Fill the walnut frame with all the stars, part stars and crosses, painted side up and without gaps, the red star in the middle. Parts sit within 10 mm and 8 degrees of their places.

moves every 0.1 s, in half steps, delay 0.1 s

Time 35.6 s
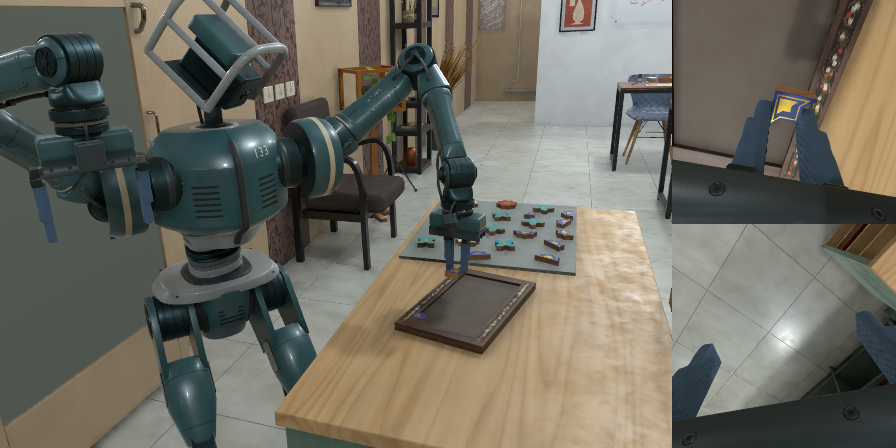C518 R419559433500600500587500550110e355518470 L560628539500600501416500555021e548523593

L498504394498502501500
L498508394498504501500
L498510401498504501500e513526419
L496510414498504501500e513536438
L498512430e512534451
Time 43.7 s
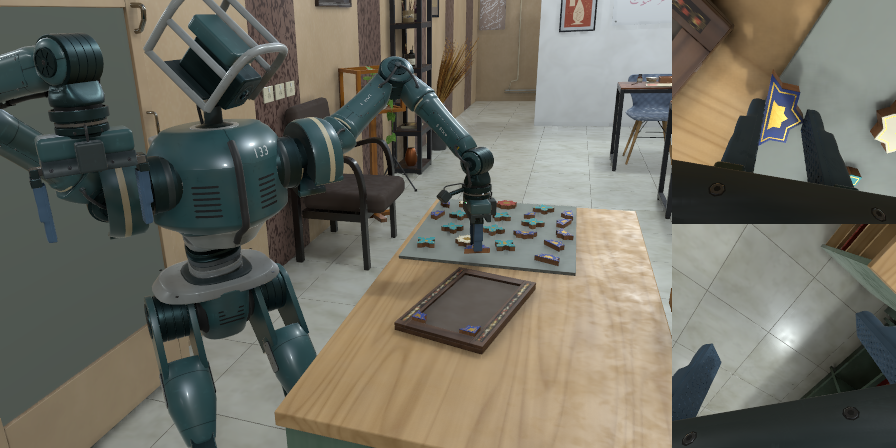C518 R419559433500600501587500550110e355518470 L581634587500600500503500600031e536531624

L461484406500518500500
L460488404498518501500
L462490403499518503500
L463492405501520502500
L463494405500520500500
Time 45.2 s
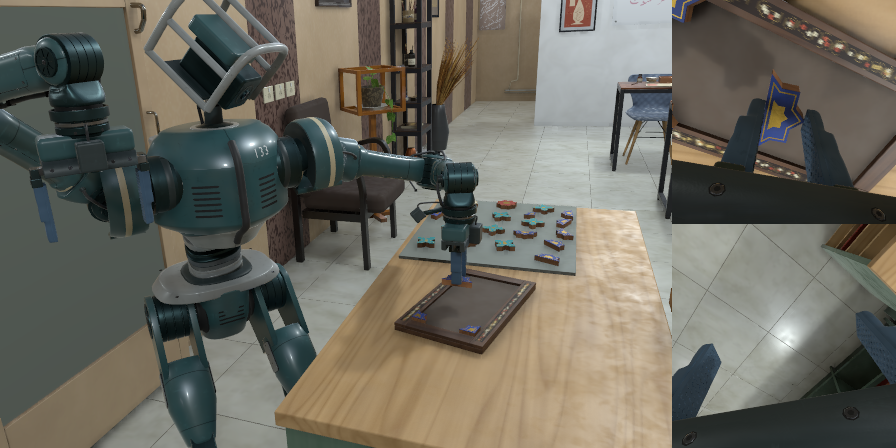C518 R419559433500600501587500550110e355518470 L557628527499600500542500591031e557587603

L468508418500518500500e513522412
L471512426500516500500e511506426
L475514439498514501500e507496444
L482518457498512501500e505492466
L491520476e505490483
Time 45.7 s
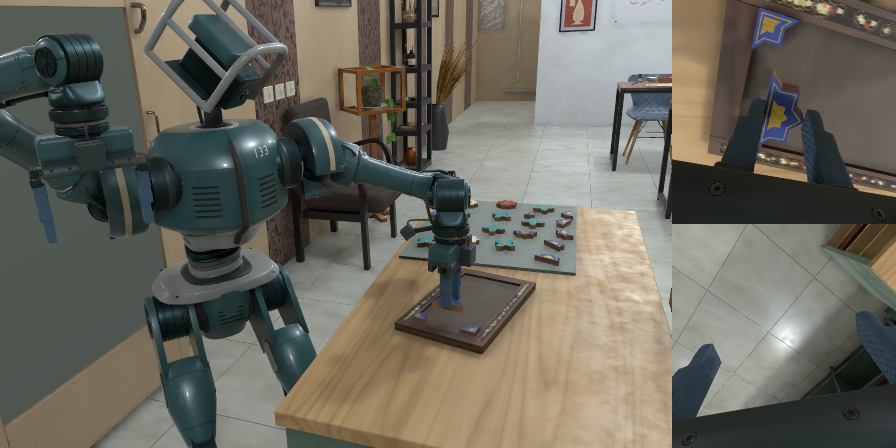C518 R419559433500600501587500550110e355518470 L550631509500600501554500584031e560594581

L495514487e504492494
Le502498499
hold
hold
L495500498500504500500
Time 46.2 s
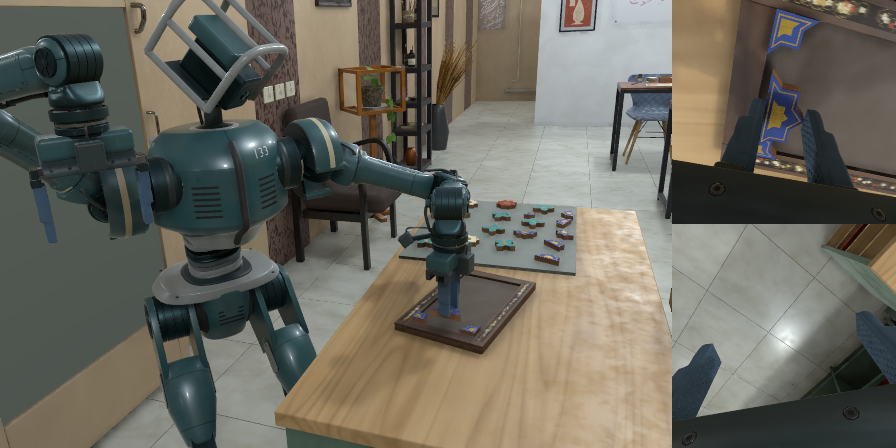C518 R419559433500600501587500550110e355518470 L548633505500600500556500583031e561593578

L490502495500506500500
L492504495
L497508499
L500514500
L500516500
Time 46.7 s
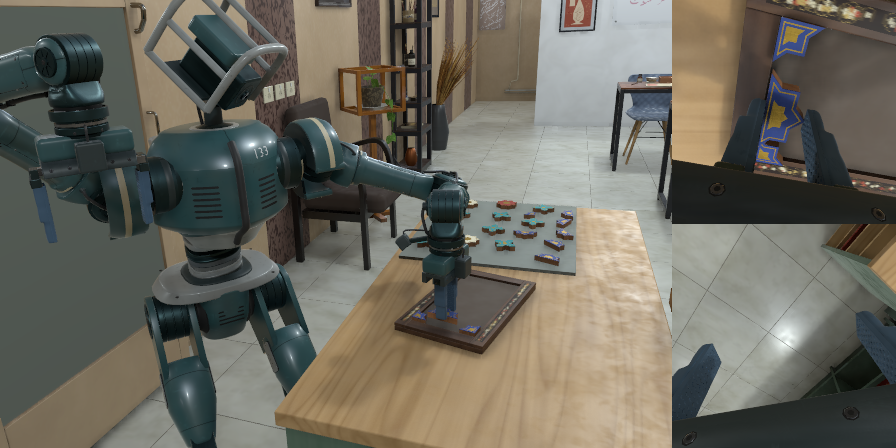C518 R419559433500600501587500550110e355518470 L547635505500600500558500581031e560594577

L500516500
L500514500
L500512500
L499508498
L499506498
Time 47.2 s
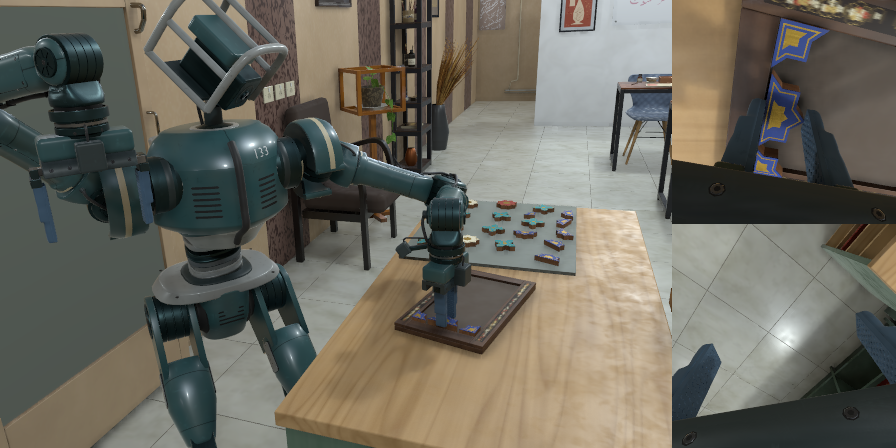C518 R419559433500600501587500550110e355518470 L547639505500600500558500581031e560595578

L499504498500500500510
L500502500500500500504
hold
L500500500
L500498500
L500488500
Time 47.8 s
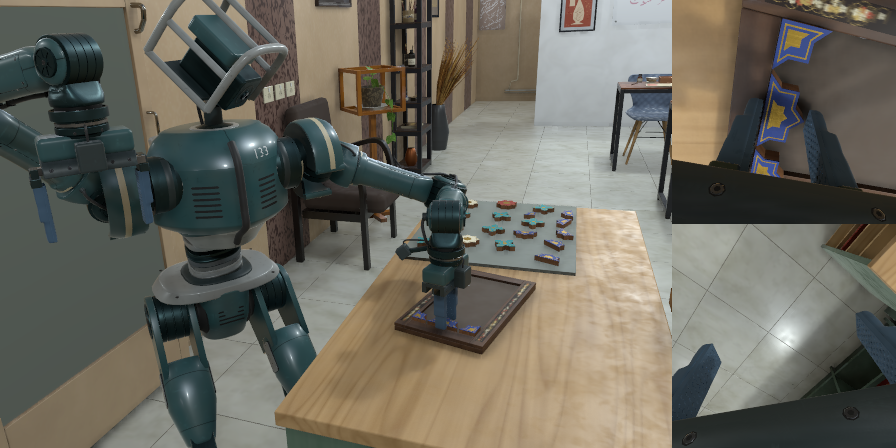C518 R419559433500600501587500550110e355518470 L547639504500600500558500581035e560595578

L501478504
L507472525500496500500
L514470550500492500540
L523474575500484500500
L529480590500474500500
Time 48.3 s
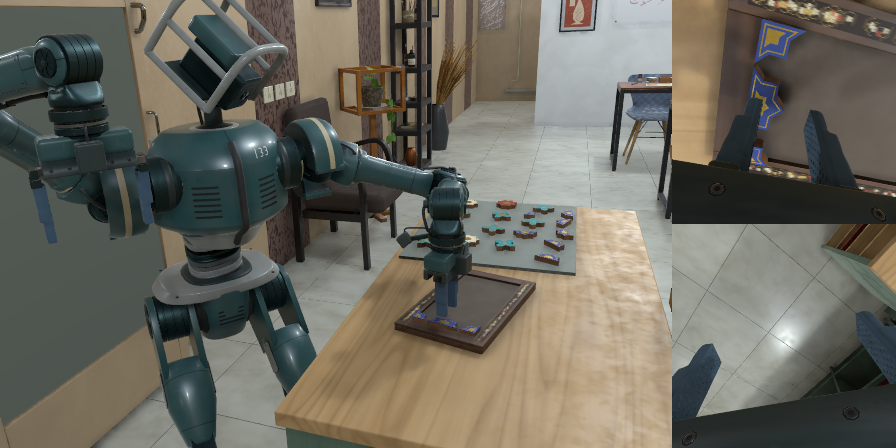C518 R419559433500600501587500550110e355518470 L548634510500600500556500583039e561591583

L529484598500470500500
L530486600500470500500
L530490600500472500500
L530492600500472500500
L530492600501470502500
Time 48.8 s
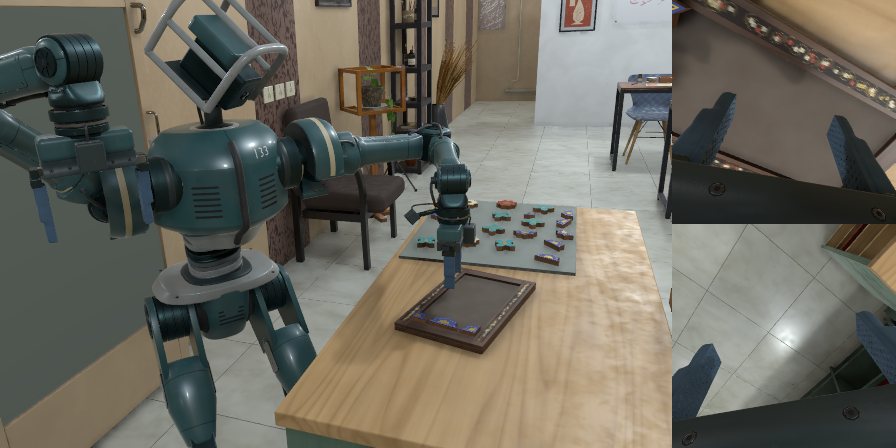C518 R419559433500600501587500550110e355518470 L557629536500600500532500595075e556567611

L532494599501470502500
L533496601500470500500
L533496601502472499500
L533496601502472499500
L533498601500470500500
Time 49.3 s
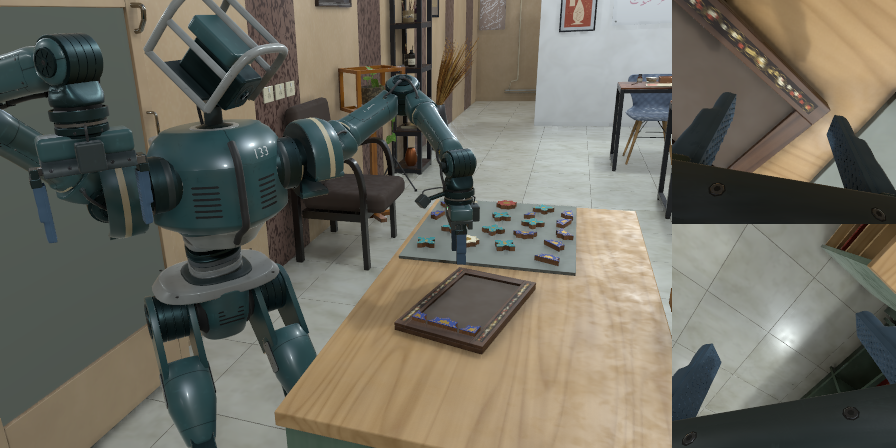C518 R419559433500600501587500550110e355518470 L565628564500600500504500600075e539540626

L530500600500470500500
L531502602500470500500
L531504602501470502500
L530504600503470501500
L531506595502470499500
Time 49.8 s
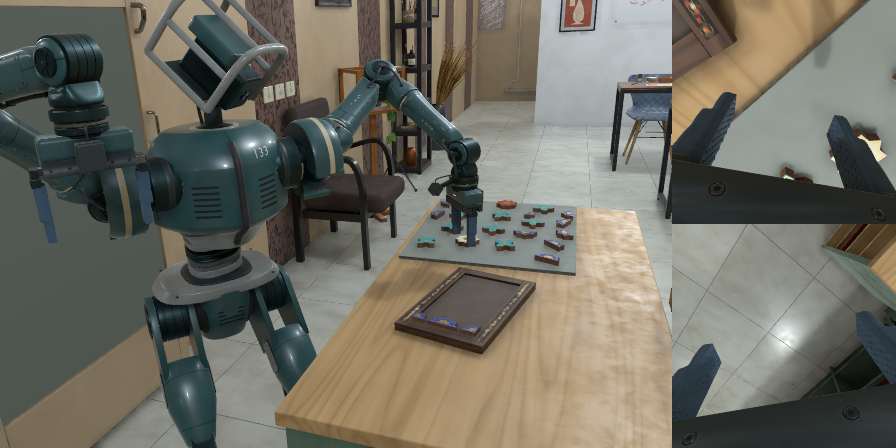C518 R419559433500600501587500550110e355518470 L574628592500600499475501597075e526532633

L529510590500472500500
L524512576500474500500
L518514561502478499500
L513518542502486499500
L507518525500492500500
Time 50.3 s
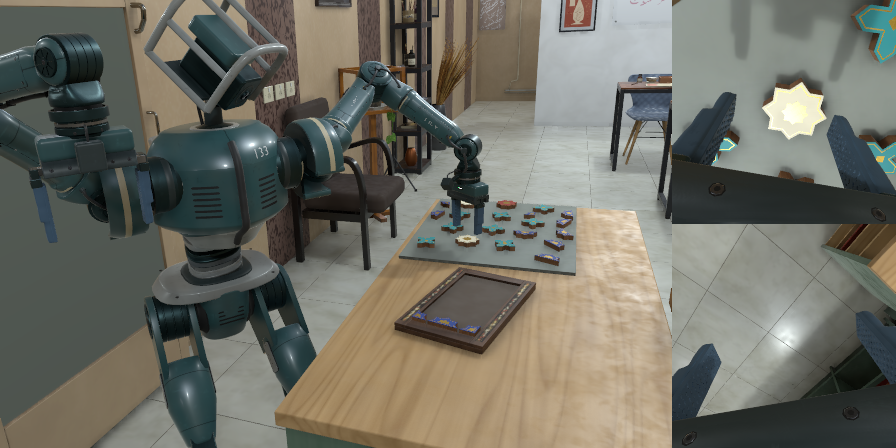C518 R419559433500600501587500550110e355518470 L581631614500600500451500587075e523534636

L504512511
hold
hold
hold
hold
hold
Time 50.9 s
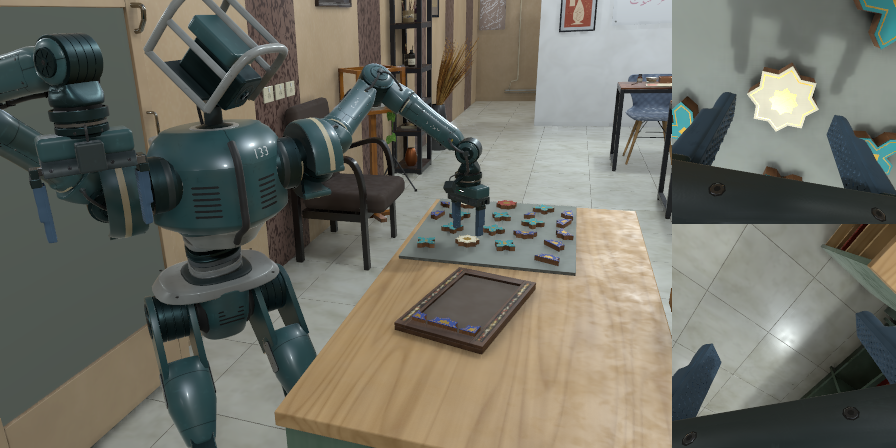C518 R419559433500600501587500550110e355518470 L582634617500600500448500586075e523535636

L499500498
hold
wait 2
L500508500
L499518498
L499526498
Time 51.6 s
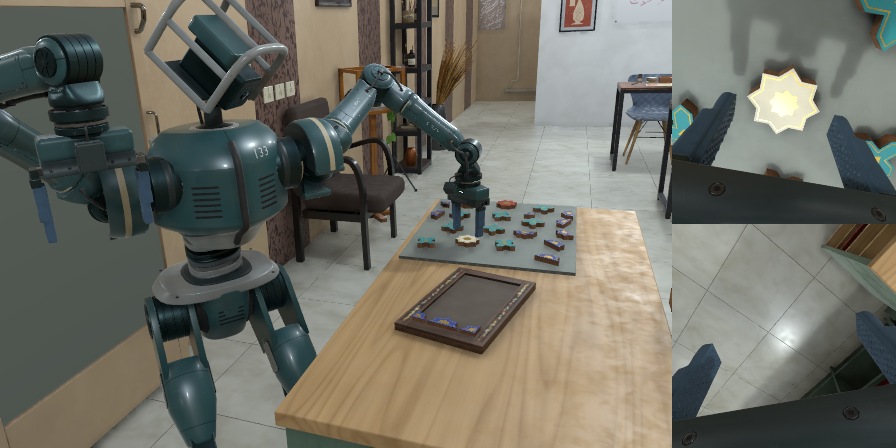C518 R419559433500600501587500550110e355518470 L582635617500600500448500586075e524535636

L500526500e510514503
L500518500
L500510500
L500504500
hold
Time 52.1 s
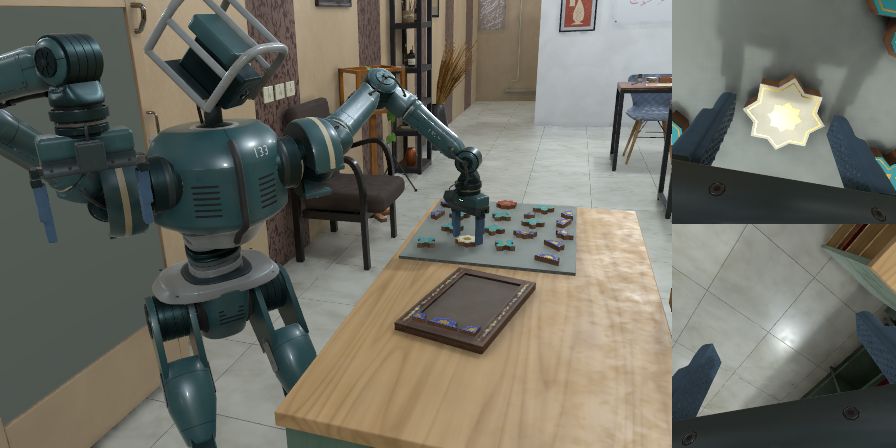C518 R419559433500600501587500550110e355518470 L582640617500600500448500586075e526538637

L500500500500500500460
L500500500500500500460
L500500500500500500460
L500500500500500500460
L500498500500500500490
L500486500500500500490
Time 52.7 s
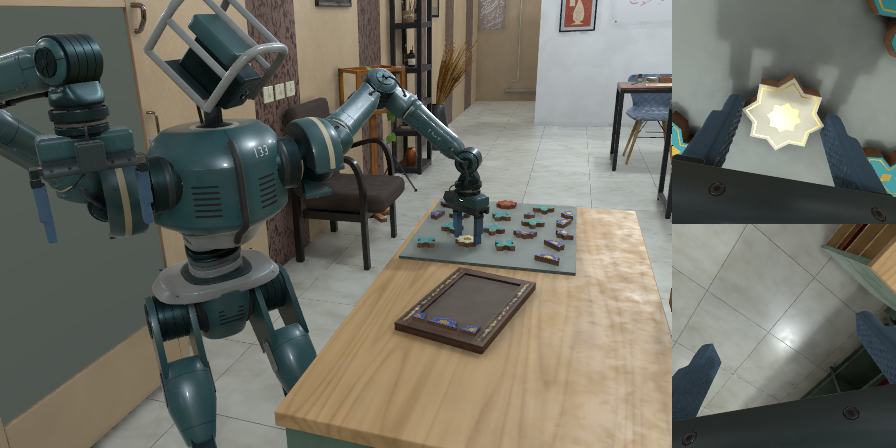C518 R419559433500600501587500550110e355518470 L582640617500600500448500586063e526538636

L499474496500500500490
L494468477500502500500
L487468452500504500500
L479474427500506500500
L475480409500510500500
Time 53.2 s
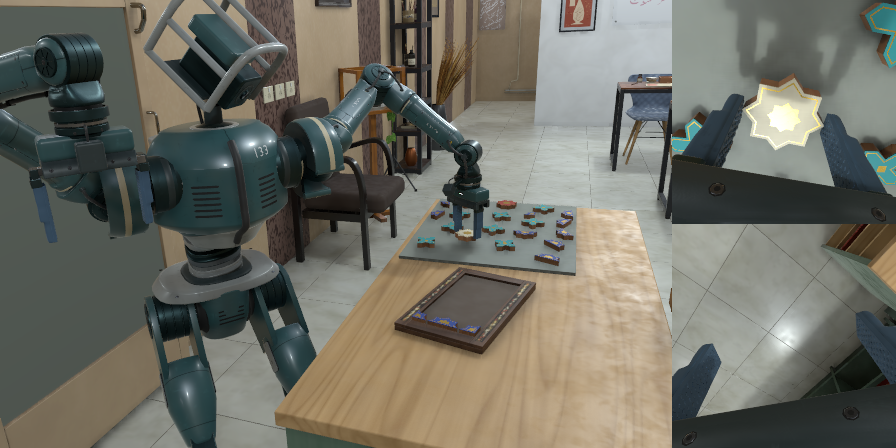C518 R419559433500600501587500550110e355518470 L581634613500600500449500586063e524534636

L474484401500510500500
L474488399500510500500
L472490400498510501500
L471492398498512501500e536518482
L474494399500512500500e544528480
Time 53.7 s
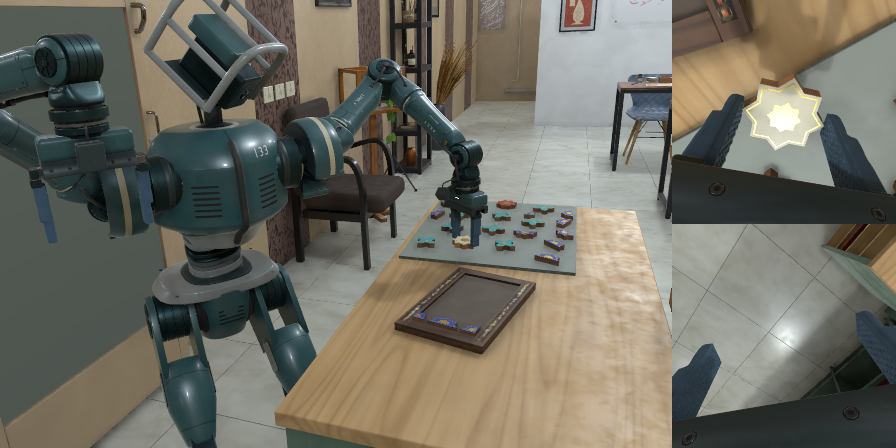C518 R419559433500600501587500550110e355518470 L573629585500600500458500591063e530532630

L474496399500510500500
L472496400498510501500
L474496399498510501500
L474500399498510501500
L474502399500510500500
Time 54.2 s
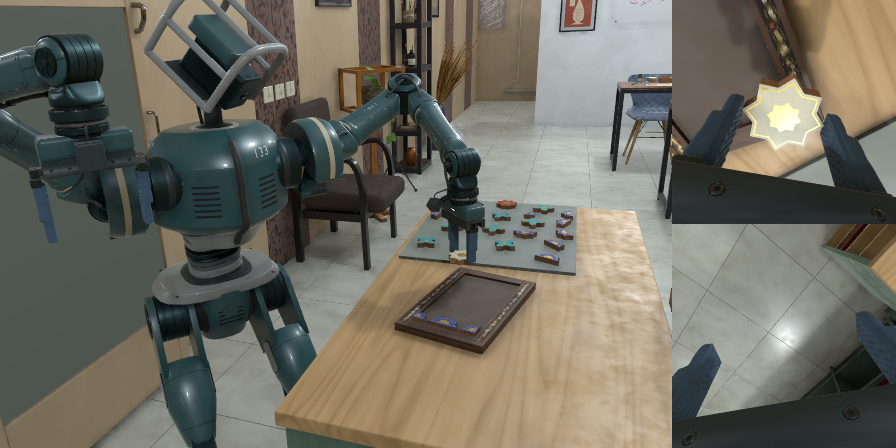C518 R419559433500600501587500550110e355518470 L566628560500600500467500594063e544543623

L474502399500510500500
L474504399498510501500
L476508405497510499500e536646417
L476512411499510498500e521622407
L478514423500510500500e511586413
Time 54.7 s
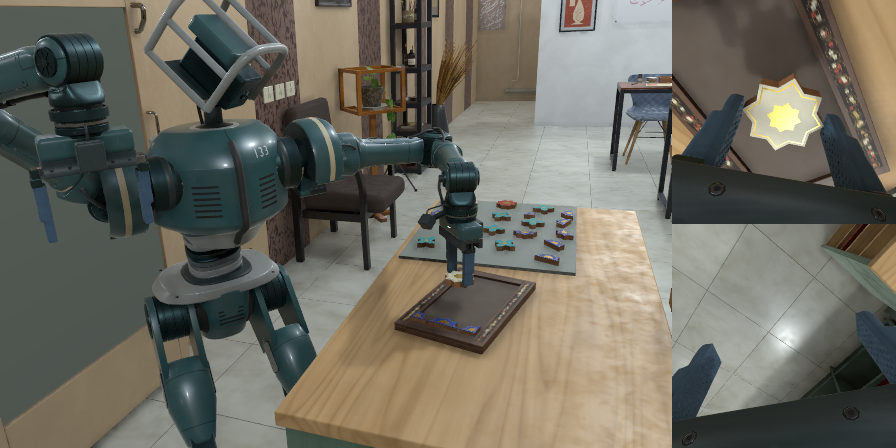C518 R419559433500600500587500550110e355518470 L558629530500600500477500597063e559577605

L482516439500508500500
L489518457500506500500
L493518475
L496512489
L499504496
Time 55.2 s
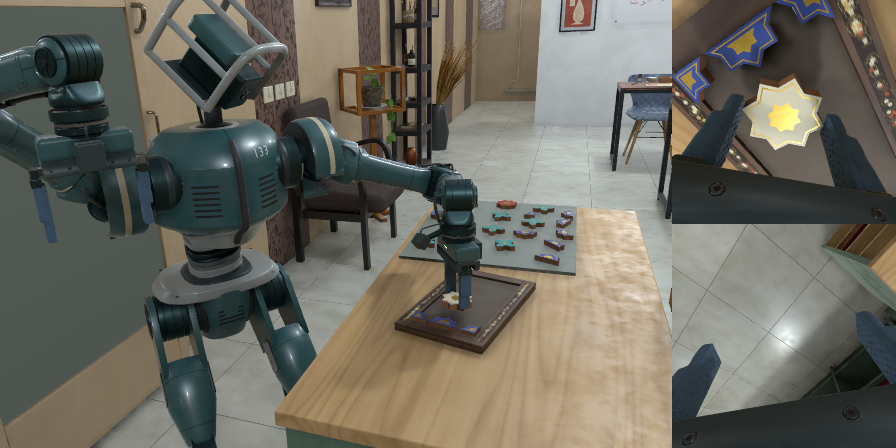C518 R419559433500600501587500550110e355518470 L554633515500600501483499599063e560592588

hold
hold
L498504501
L499510503
L499516503
L500518500
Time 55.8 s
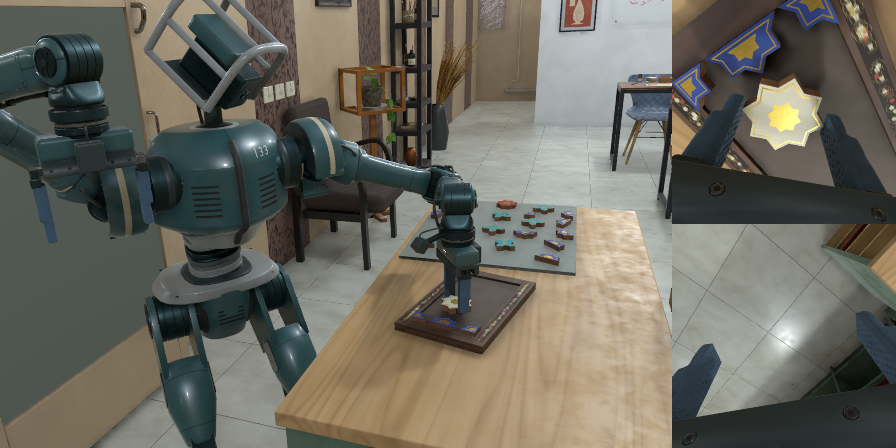C518 R419559433500600501587500550110e355518470 L554635515500600501483499599063e560593588

L500518500
L500516500
L500510500
L500506500500500500510
L500502500500500500505
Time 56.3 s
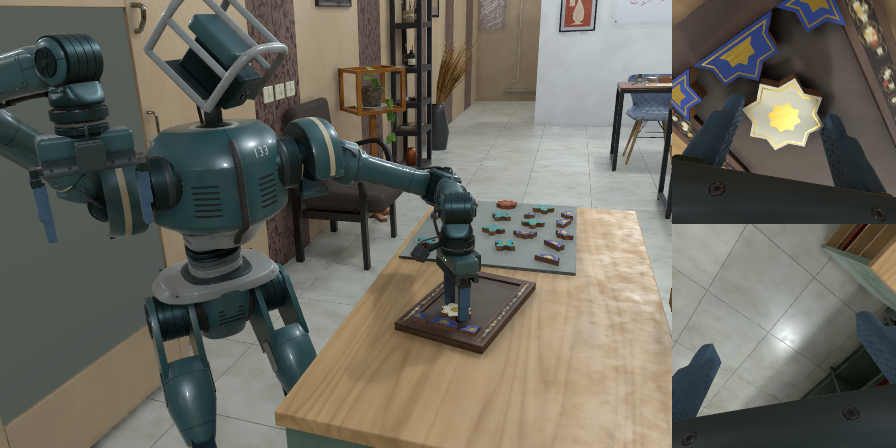C518 R419559433500600501587500550110e355518470 L554639515500600500483500599063e559594589

hold
L500488500
L499476504
L501472527500498500500
L505474554500496500464
